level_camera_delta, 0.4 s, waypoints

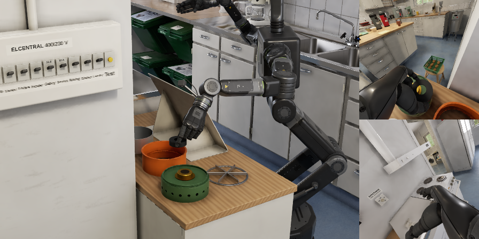R 40 518 2913, -62 33 -71, -77 -5 64, 96, tips 15 -12 123, 21 106 124, 4 106 125, -13 107 122, -28 104 102. L 2 803 1826, -45 89 6, 11 -1 99, 40, tips 15 -9 124, 15 -83 125, 6 -45 62, -10 -43 56, -22 -42 51. Base. Camera 1782, 0 37 93, 100 -1 0

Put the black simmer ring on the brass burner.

R500500500500500500500 L527555437499501500485t500487499i501514499m500500500r500500500l501501500 B500500500
